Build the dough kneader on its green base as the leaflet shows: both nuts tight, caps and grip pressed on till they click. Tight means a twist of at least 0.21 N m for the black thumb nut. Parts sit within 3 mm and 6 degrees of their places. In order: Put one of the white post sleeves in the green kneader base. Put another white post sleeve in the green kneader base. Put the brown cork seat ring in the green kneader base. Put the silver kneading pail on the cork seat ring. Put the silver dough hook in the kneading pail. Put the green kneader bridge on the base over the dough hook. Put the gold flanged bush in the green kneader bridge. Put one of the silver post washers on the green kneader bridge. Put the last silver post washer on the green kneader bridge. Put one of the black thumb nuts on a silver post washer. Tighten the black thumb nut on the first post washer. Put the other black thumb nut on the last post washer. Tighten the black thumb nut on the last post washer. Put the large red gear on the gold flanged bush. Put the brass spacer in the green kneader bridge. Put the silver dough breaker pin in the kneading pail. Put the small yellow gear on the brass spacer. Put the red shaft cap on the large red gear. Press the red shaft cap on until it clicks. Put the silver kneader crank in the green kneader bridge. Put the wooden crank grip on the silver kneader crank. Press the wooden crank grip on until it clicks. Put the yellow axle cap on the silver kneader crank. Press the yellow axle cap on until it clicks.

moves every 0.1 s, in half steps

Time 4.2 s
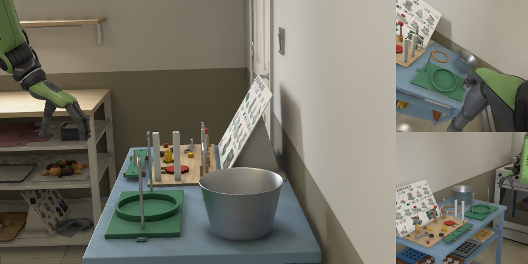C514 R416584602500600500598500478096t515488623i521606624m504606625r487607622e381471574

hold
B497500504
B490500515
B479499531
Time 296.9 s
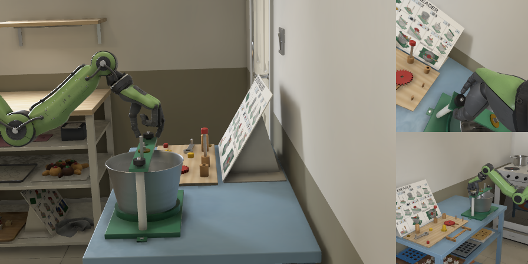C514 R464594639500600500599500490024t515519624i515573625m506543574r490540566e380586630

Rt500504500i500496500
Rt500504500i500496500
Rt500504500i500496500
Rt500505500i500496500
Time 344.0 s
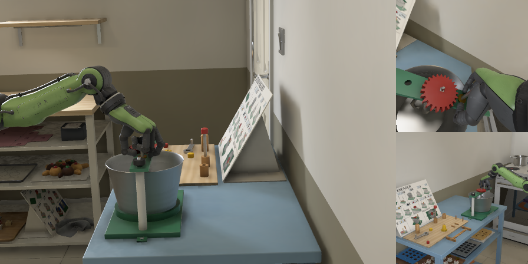C514 R464599594500600500596500472015t517525606i517569608m506543571r490540563e371571609

R500498500m500501507
R500480500m500501507
R500456500m500501506r500500501
R500434500
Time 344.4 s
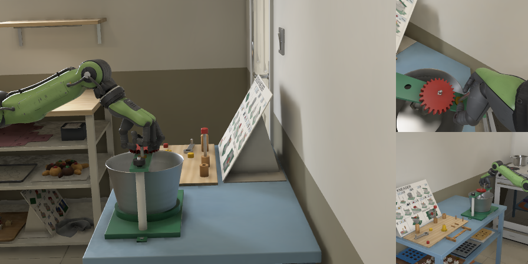C514 R464593594500600500596500472016t517525606i517569608m506544579r490540566e372569609

R500424500m500501503
R501432498m500500501
R499450497m500500498
R498474499m500499497
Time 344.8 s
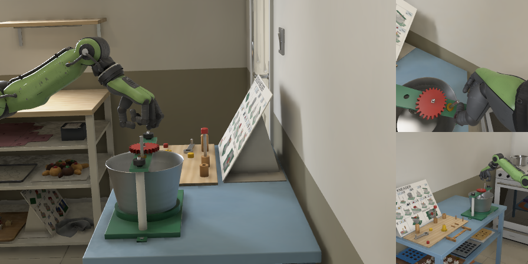C514 R464581594500600500596500472016t517525606i517568608m506544579r490540566e375563608

R500490500
Rm500499498
Rm500499498
Rm500500498 B501500501
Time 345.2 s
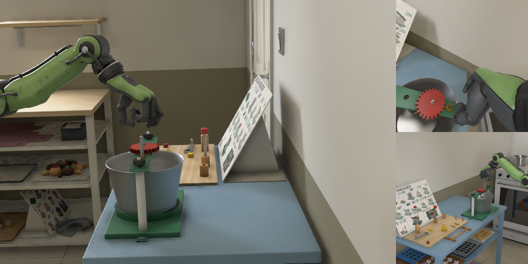C514 R464580594500600500596500472016t517525606i517568608m506543576r490540566e375562608

Rm500500498 B506500509
B515500524
R505502503 B526501543
R508506505499498502500 B535502558
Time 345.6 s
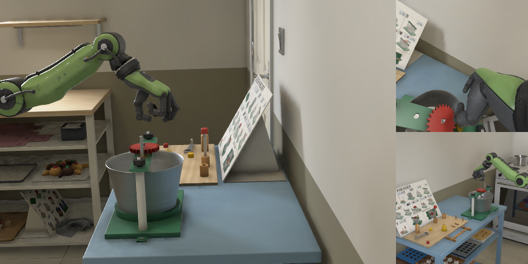C514 R477580609500600500598500481016t517525606i517568608m506543575r490540566e384562614

B541502566
R502502504 B544503568
B543503567
B538502561
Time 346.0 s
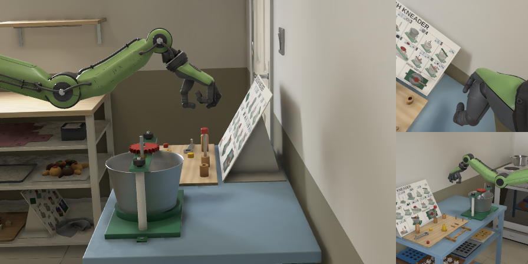C514 R504581650499600500600501501016t517525606i517568608m506543575r490540566e411562636

B530501547
B520501532
R494496494 B509501516
R495496492501502498500
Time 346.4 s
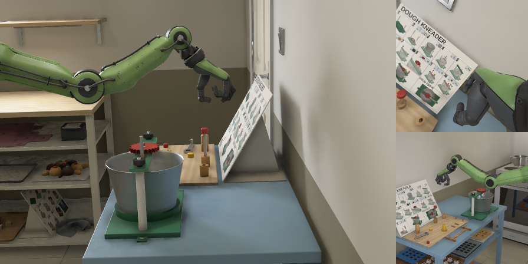C514 R512581667499600499600501509016t517525606i517568608m506543575r490540566e423562649

hold
hold
hold
hold
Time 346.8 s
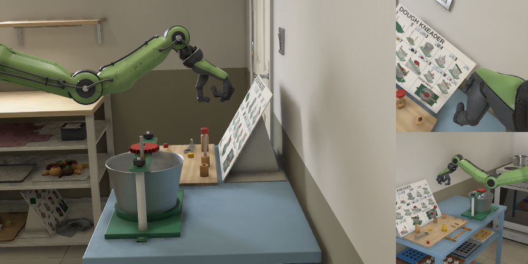C514 R512581666500600500600500508016t517525606i517568608m506543575r490540566e423562648

hold
R497498501
hold
hold
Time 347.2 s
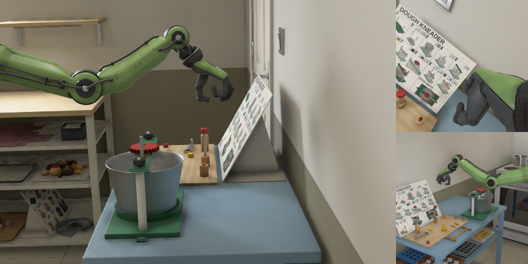C514 R511580666500600500600500508016t517525606i517568608m506543575r490540566e423562648

hold
Rt500500501i500501501 B500500500
Rt500495508i500508509m499501509
Rt501483516i501521516m498511530
Rt501470516i502531514m499538546
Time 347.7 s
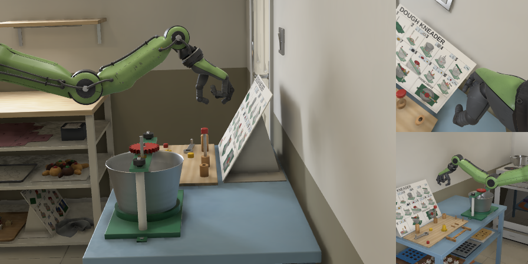C514 R511580666500600500600500508026t518519615i517578618m506544586r490540566e423562648

Rt500469508i505527506m500553540
Rt498480501i506515500m502546521
Rt497490498i505506499m502528503
Rt497496500m501515500
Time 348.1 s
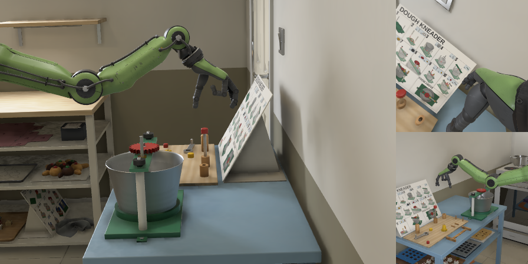C514 R511580666500600500600500508096t516490623i523605624m506598626r490540566e423562648

Ri501501500m500508499
R498500511500498500500t500514502i500488502m500490500
R494500532500492500500t500517502i500484502m500489500
R491500558500484500500m500488500
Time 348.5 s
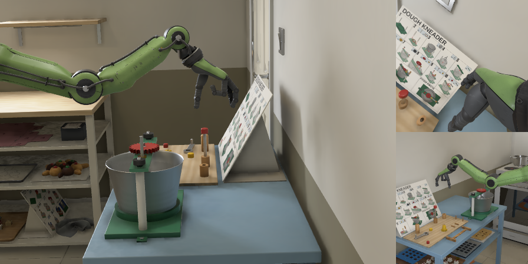C514 R511580669500600500599500510082t515499625i524595626m506596625r490540566e422562649

R485498583500478500500t500510500i500491500m500488500
R479502596500476500500t500510500i500491500m500488500
R474506600500476500500t500511500i500491500m500488500
R474522593500476500500t500510500i500491500m500488500
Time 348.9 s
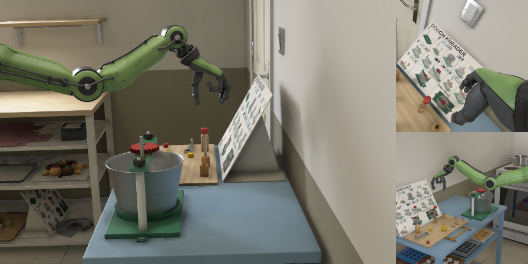C514 R507581687500600500596500527056t515511625i524583626m506583626r490540566e420562659

R475544584500478500500t500509499i500490499m500489499
R480564565500484500500t500507499i500495499m500495499
R487574542500490500500t500503500i500494500m500497500
R494568520t500499500i500499500m500501500
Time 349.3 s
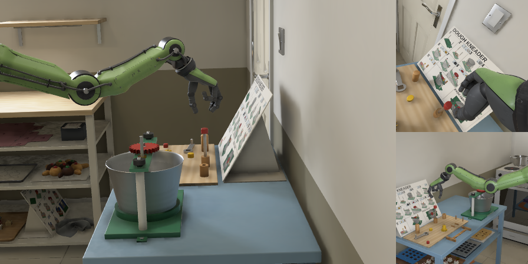C514 R503593701500600500592500538039t515520624i524575625m506573625r490540566e417566665

R497552508500498500500t500502500i500497500m500498500r500500499
R498530503t500502500m500499500r500500501
R499514502t500503500i500498500r500500499
Rt500501500i500499500r500500501
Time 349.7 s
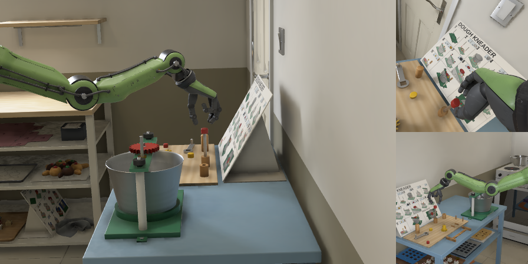C514 R503600702500600500592500539035t515522624i524572625m506572625r490540566e415569665

hold
hold
hold
R501514498
R503528499
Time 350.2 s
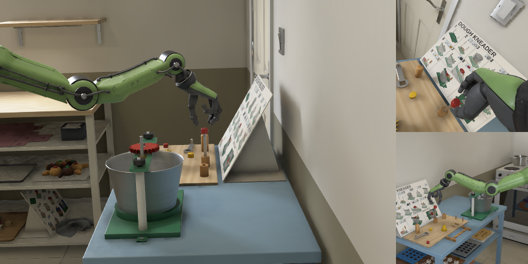C514 R503602701500600500592501539035t515522624i524572625m506572625r490540567e415569665

R501536498
R500530500
R500518500
hold
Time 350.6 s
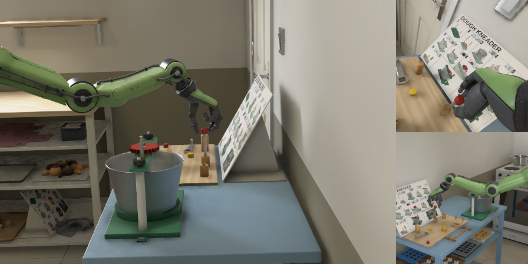C514 R503607701500600500592500539035t515522624i524572625m506572625r490540567e414571664

hold
Rt500504500i500496500m500496500
Ri500495500m500495500
Rt500504500i500495500
Rt500504500i500495500m500495500
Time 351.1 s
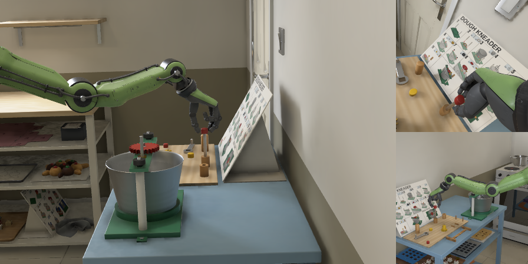C514 R503607701500600500592500539026t515526624i524567625m506568625r490540567e414570664

Rt500504500i500495500m500495500
Rt500504500i500495500
Rt500504500i500495500m500495500
Rt500501500i500499500m500495500
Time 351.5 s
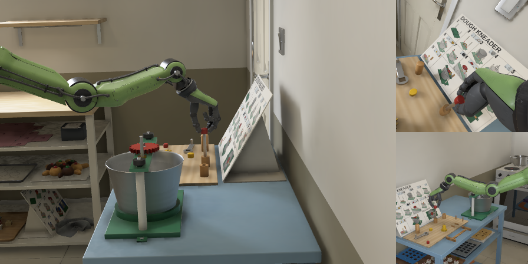C514 R503607701500600500592500539018t515529625i524562626m506562625r490540567e414570664

Rt500499500m500495500
Rt500503499i500497499m500500499r500500499
R500502500t500509498i499495499m500499499r500500498
Rt500509498m500500499r500500497
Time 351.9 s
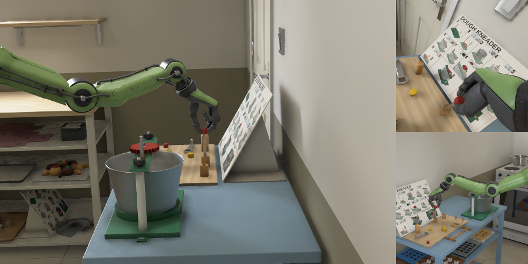C514 R503607701500600500592500539017t515529624i524561625m506561625r490540566e414570664

Rm500498499r500500497
Rt501508498m500497499r500500497
Ri500495498r500500497
Rr500500497
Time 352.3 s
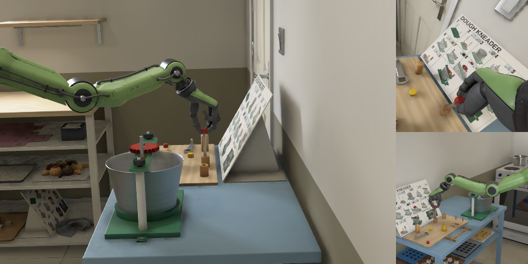C514 R503607701500600500592500539016t515530624i524561626m506561625r490540561e414570664

Rr500500497
R500498500i499495499r500501497
R500482500t501509498
R500460500t502509498r500501498
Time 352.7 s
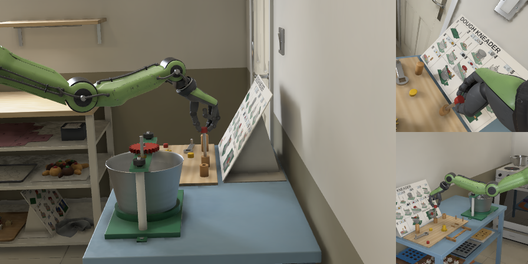C514 R503605701500600500592501539016t515530624i524561626m506561625r490541558e415570664

R500440500r500501498
R499430502i499494498m500496498
R499438502t501510497r500501499
R500454500r500501499
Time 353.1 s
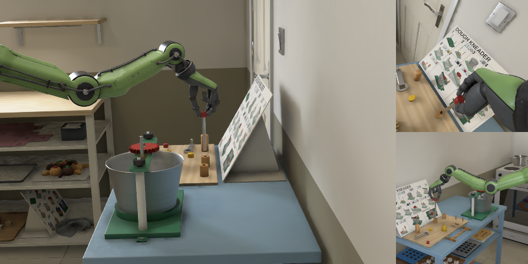C514 R503593701500600500592500539015t515531624i524561626m507561625r490542556e416566665

R500476500
R500490500
hold
hold
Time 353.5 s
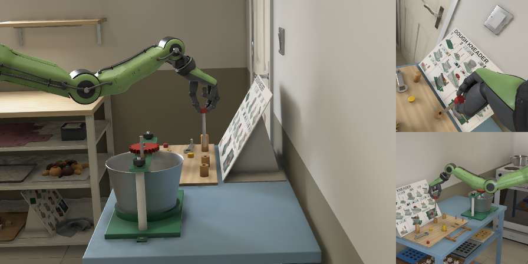C514 R503590701500600500592500539015t515531624i524561626m507561625r490543556e417565665

B496500497
B484500490
B468501480
R492492495 B454501471
